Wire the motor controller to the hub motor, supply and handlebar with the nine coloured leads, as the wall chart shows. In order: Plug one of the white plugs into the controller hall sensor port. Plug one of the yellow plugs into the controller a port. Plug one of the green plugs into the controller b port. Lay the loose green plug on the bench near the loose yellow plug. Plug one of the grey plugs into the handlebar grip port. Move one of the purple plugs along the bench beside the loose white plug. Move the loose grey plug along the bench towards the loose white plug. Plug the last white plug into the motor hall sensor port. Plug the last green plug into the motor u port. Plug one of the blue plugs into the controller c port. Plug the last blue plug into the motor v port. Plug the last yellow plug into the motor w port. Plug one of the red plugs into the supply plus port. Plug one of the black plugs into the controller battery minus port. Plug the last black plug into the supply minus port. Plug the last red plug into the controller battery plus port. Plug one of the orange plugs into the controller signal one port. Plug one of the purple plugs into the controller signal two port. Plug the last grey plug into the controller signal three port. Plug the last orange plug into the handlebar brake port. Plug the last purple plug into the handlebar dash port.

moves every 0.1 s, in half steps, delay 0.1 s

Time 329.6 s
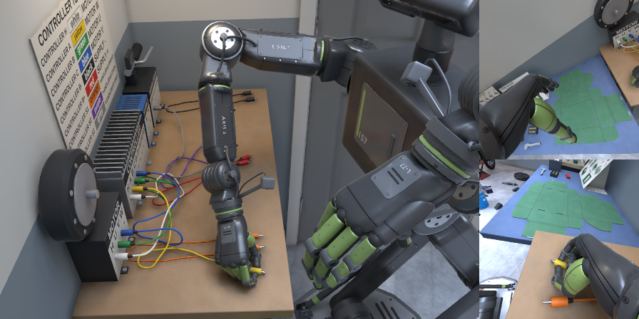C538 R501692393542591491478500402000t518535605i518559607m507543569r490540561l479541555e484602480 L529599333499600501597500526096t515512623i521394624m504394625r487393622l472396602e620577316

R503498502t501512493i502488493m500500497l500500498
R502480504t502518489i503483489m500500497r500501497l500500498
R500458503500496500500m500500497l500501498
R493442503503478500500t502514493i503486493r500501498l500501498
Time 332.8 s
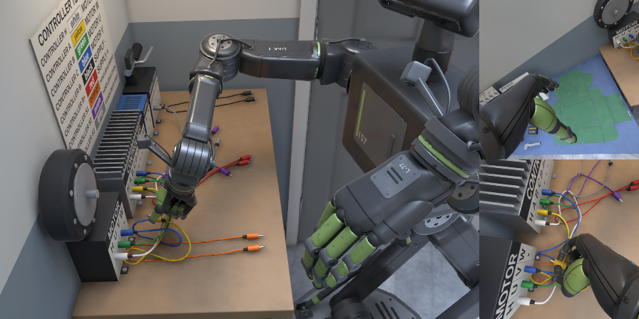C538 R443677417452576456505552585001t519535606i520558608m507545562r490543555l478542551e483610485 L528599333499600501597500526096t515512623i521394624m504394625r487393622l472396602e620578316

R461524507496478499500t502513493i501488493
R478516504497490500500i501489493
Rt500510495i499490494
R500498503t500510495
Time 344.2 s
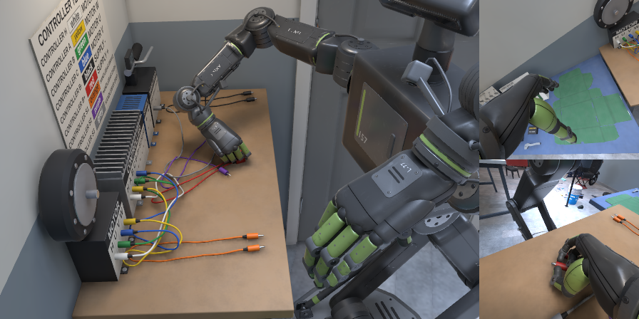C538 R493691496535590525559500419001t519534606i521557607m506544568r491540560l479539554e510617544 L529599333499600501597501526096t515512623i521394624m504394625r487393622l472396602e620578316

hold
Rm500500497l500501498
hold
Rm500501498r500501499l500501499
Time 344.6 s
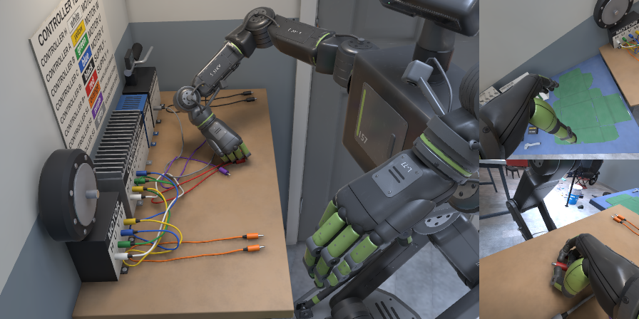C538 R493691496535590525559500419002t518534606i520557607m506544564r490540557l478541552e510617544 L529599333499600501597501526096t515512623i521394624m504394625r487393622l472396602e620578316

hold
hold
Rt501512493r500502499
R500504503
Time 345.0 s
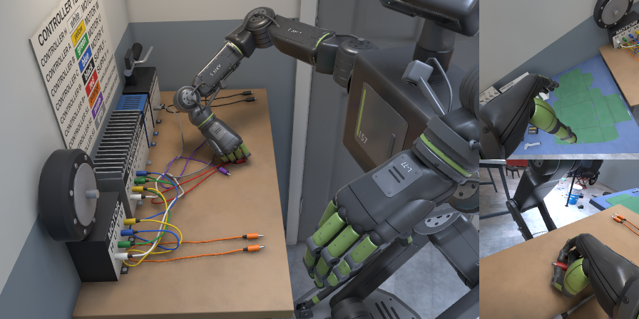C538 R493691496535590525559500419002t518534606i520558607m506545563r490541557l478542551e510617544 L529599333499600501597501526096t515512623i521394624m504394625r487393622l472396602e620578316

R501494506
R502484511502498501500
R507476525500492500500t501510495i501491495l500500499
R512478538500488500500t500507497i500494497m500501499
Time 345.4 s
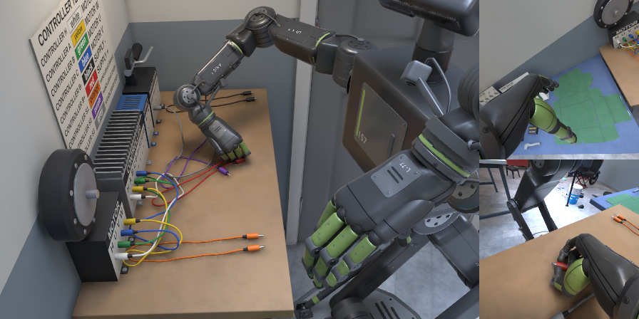C538 R493689498534590526560500420002t518534606i519558608m506545563r490543556l478542551e512616546 L528599333499600501597500526096t515512623i521394624m504394625r487393622l472396602e620578316

R512494545500486500500t500505497i500495497
R510512541500488500500
R508522527500492500500
R504524512
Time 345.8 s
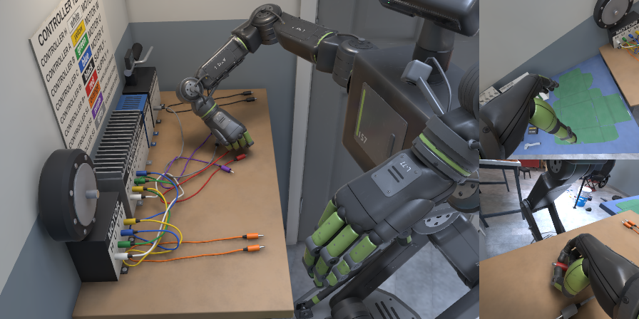C538 R496690507532591528567500425003t518534606i519558608m506546562r490543556l478542550e515617548 L529598333499600501597500526096t515512623i521394624m504394625r487393622l472396602e620578316

R502514504
hold
Rt501506498i501494497
Rt501507497i501493496
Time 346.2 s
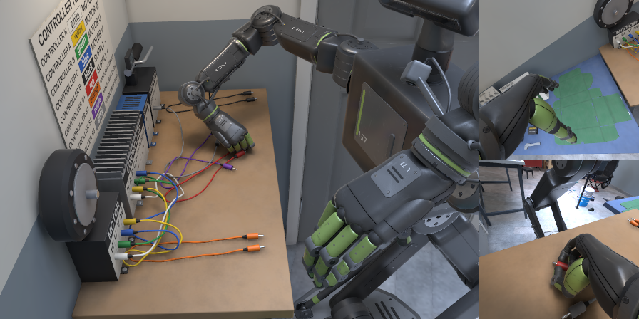C538 R496692508531591529567500426002t518534606i519558607m506546562r490543556l478542550e515617548 L529599333499600501597500526096t515512623i521394624m504394625r487393622l472396602e620578316

Rt501509496i502491495
Rt500506497i501494497
R500498500t500502499i500498499
R500494500t500499500i500501500
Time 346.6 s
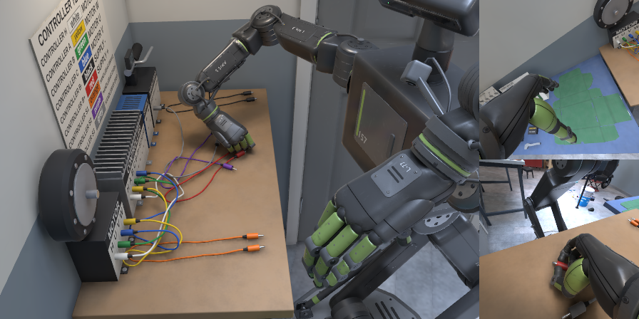C538 R496692508531591529567500426002t518534606i519558607m506546562r490543556l478542550e515617548 L529599333499600501597500526096t515512623i521394624m504394625r487393622l472396602e620578316

R500480500t500496500i500503500
R500462497t500497500
R498440496t500499500i499503500m500499502r500499502l500499501
R493430493m500499506r500498504l500499503e503478500
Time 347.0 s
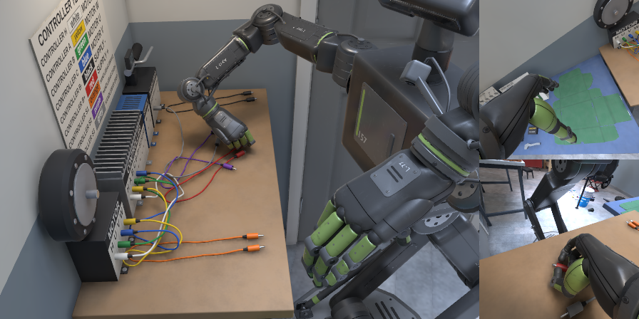C538 R495686507531591529567500426007t518531606i518561607m506546562r490543556l478542550e517616550 L529599333499600501597500526096t515512623i521394624m504394625r487393622l472396602e620578316

R478442479r500499503l501498506
R468466470m500500506r500499506l501500504
R474500474m500500506l501500502
R486522485t500499501m500499505r500500504l500500502
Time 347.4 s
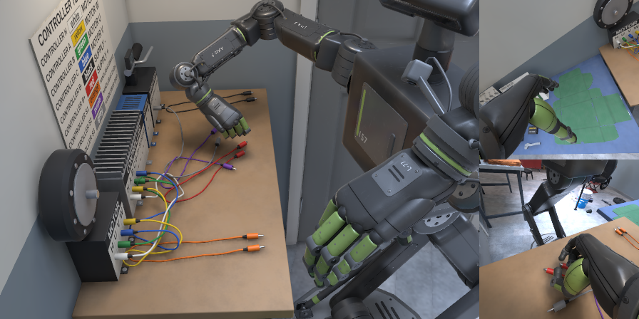C538 R490676503531591528567500426006t518532606i518562608m506544569r490541562l478540556e512613546 L529598333499600501597500526096t515512623i521394624m504394625r487393622l472396602e620578316

R495520497m500499504r500500502
R500506500m500500502r500500502
Rl500500502
hold
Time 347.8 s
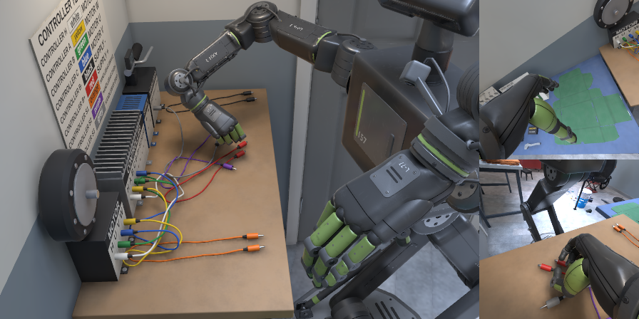C538 R489680502531591529567500426007t518531606i518562608m506543574r490541565l478540557e511613545 L529599333499600501597500526096t515512623i521394624m504394625r487393622l472396602e620578316

Rr500499501
Rl501500501
hold
Rl501499501
R501498498
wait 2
R502502501500498500500i500501500
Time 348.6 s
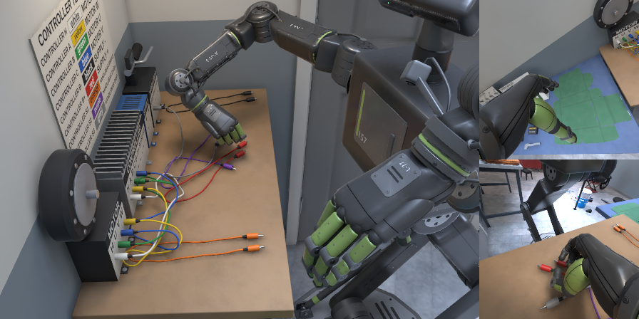C538 R489680501531591529567500426007t518531607i518562608m506544574r490540566l479539560e511613545 L529599333499600501597500526096t515512623i521394624m504394625r487393622l472396602e620578316

R510512507500496500500
R517524514500496500500
R520532517500496500500
R520532517500494500500
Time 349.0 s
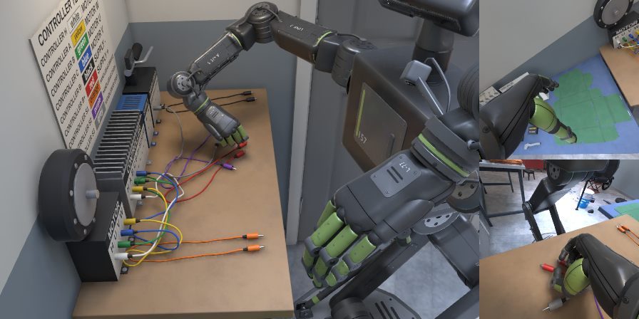C538 R492684503531591529569500428008t518531607i518563608m506544574r490540566l479539560e512615546 L529599333499600501597500526096t515512623i521394624m504394625r487393622l472396602e620578316

R515530510
R505528503
R500522500
R500516497
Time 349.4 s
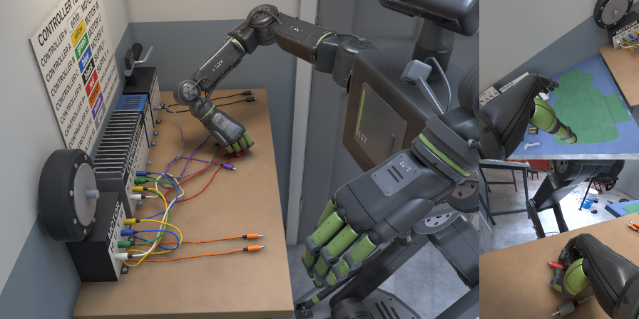C538 R494690505530590530571500429008t518531607i518563608m506544574r490540566l479539560e512617546 L529599333499600501597500526096t515512623i521394624m504394625r487393622l472396602e620578316

R500510500
Rr500501500
Rr500501500
hold
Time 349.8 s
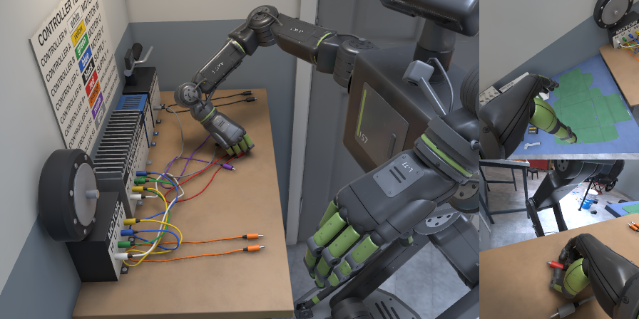C538 R494691505529591529571499430008t518531607i518563608m506544574r490540566l479539560e512617546 L529599333499600501597501526096t515512623i521394624m504394625r487393622l472396602e620578316

hold
R499510502t499505500i500495500
R499512502
Rt500504500i501495500
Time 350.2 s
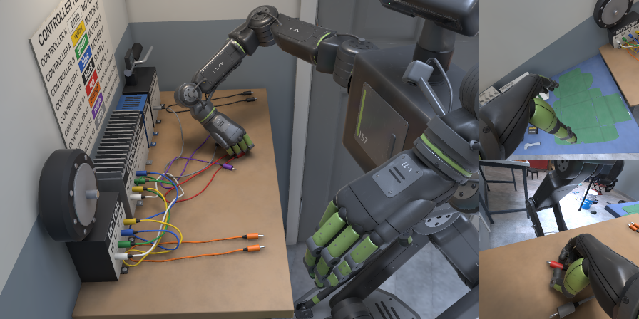C538 R494691505529591528571499430004t517533607i518561608m506544574r490540566l479539560e512617546 L529599333499600501597501526096t515512623i521394624m504394625r487393622l472396602e620578316

Ri500495500
Rt501499499i501498499l500500499
Rt500505496i501494496m500500497r500501498l500500498
Rt501510493i502490493r500500497l501500497
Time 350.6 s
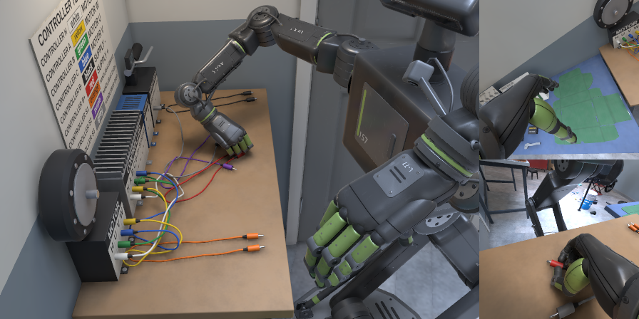C538 R494691505529591528571499430002t518534607i519558608m506544574r490540566l479539560e512617546 L529599333499600501597501526096t515512623i521394624m504394625r487393622l472396602e620578316

Rt501511494m500500497
Rt501513493i502488494m500500497r501500497l501501497
Rm500500497r501500497
Rm500500497r501500497l500500498
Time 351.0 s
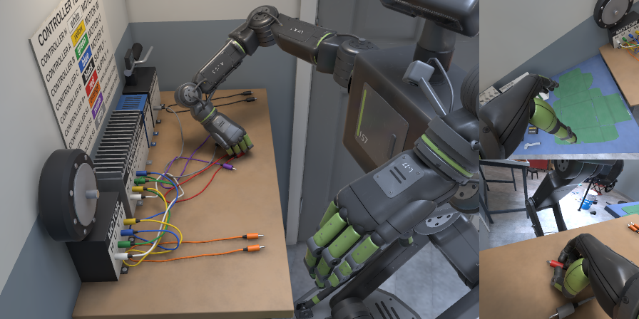C538 R494691504529591528571499430002t518534606i518558608m506544570r490540562l479539556e512617546 L529599333499600501597501526096t515512623i521394624m504394625r487393622l472396602e620578316

Rm500500497r500501497l500500498
hold
Rt501508496i502493496r500500499
R502502501501500498500t500501499i500498499m500500501r500499501l500500501
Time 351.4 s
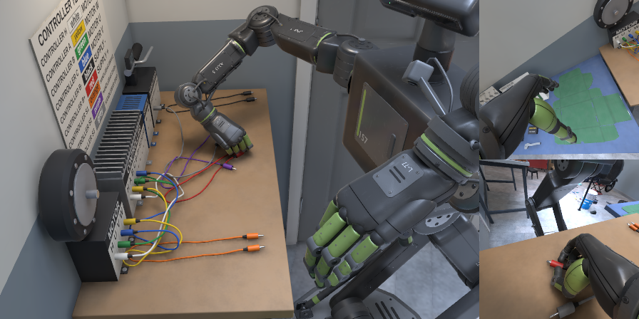C538 R494691505529591529571499430002t518534606i518558608m506544566r490540558l478540553e512617546 L529599333499600501597501526096t515512623i521394624m504394625r487393622l472396602e620578316

R503498500500500500500t500498500i500502500m500500502r500500502
Rt500496500i499504500r500500502
R500494500t500492501i499510500m500500502r500500502l501500501
R500488500i499509500m500500502r500500503l501500502
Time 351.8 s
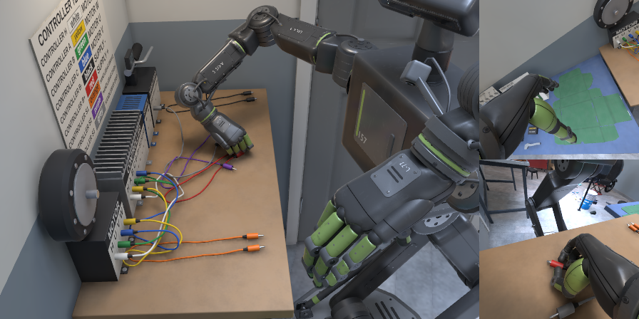C538 R494691505529591528571499430006t518531606i518561608m506544568r490539560l478540555e512617546 L529599333499600501597500526096t515512623i521394624m504394625r487393622l472396602e620578316

R500482500t499496500m500500504l500500503
R501474498m500500504r500500502
R501474498m500500504r500500502l500500502
Rr500500502
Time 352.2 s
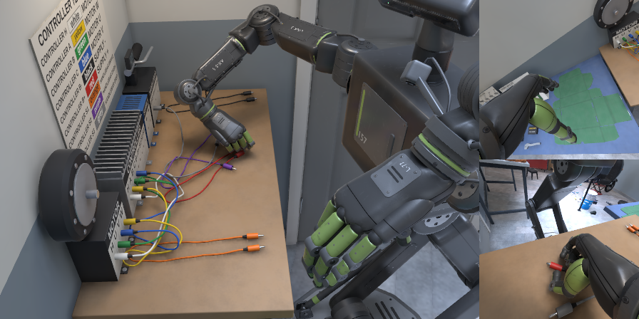C538 R494687504529591528571499430016t517525607i517569608m506544573r490539563l478539557e513616547 L529599333499600501597500526096t515512623i521394624m504394625r487393622l472396602e620578316

R502496501l501500501
Rr500501502l501500501
hold
hold
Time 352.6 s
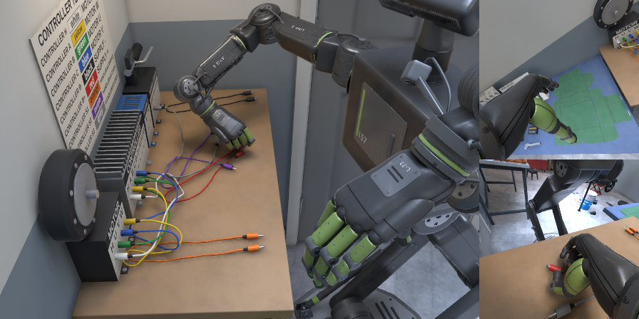C538 R494686504529591529571499430016t517525606i517569608m506544574r490540565l479539559e514616547 L529599333499600501597500526096t515512623i521394624m504394625r487393622l472396602e620578316

hold
hold
hold
hold
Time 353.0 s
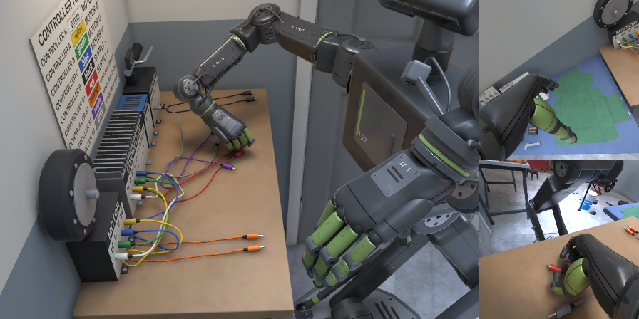C538 R494686505529591529571499430016t517525606i517569608m506544574r490540566l479539559e514616547 L529599333499600501597500526096t515512623i521394624m504394625r487393622l472396602e620578316

hold
hold
R500480500t500502500i500497500
R497464498499500502500t501505500i501495500
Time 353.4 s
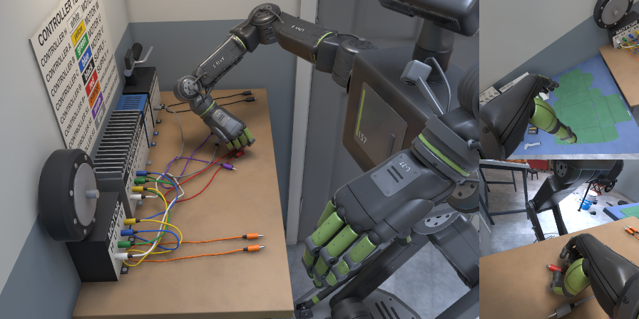C538 R494686505530591529571499430016t517525606i517569608m506544574r490540566l479539559e514615547 L529599333499600501597500526096t515512623i521394624m504394625r487393622l472396602e620578316

R490456490491500509500i501495500
R483460483487500515500
R480484483489500512500i500498500
R485512487495500507500t500498500
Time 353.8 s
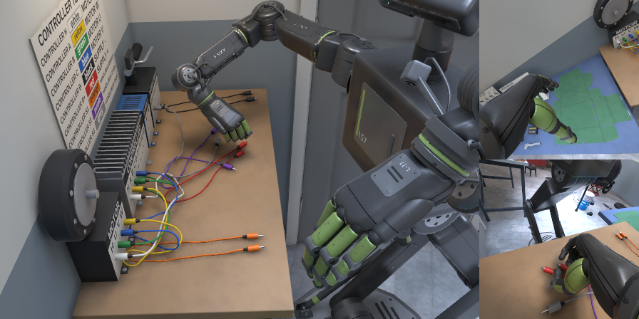C538 R491677502522595523571500430008t518530606i518563608m506544574r490540566l479539559e516614549 L529598333499600501597500526096t515512623i521394624m504394625r487393622l472396602e620578316

R493516493498500503500t500501499i501496498m500500499r500500499
R497506498t500501500i500500499m499500500r500500501
R500500500t500503499i500498499m500500499r500500499
Rt500501500i499502501m500500501r500500501
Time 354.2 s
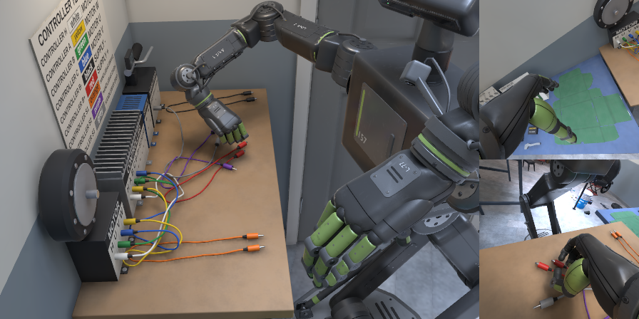C538 R489680501521595521571500430006t518531606i518561607m506544574r490540566l479539559e515614548 L528599333499600501597500526096t515512623i521394624m504394625r487393622l472396602e620578316

R502500501t500499500
R507510507i500502501
R514522515i500501500
R517528517
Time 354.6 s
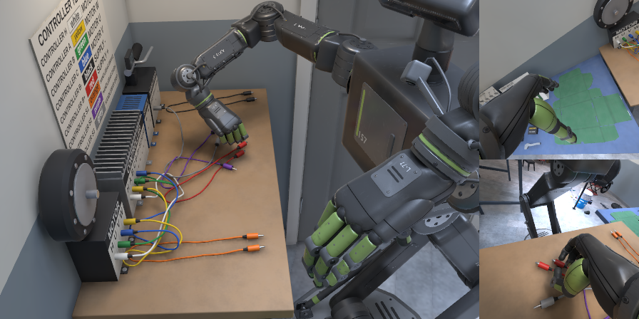C538 R490682501521596521571500430008t518531606i518563608m506544575r490540566l479539559e516615549 L529599333499600501597500526096t515512623i521394624m504394625r487393622l472396602e620578316

R517528517
R510524510e504502501
R502522504e496500495
R500516500e493500495
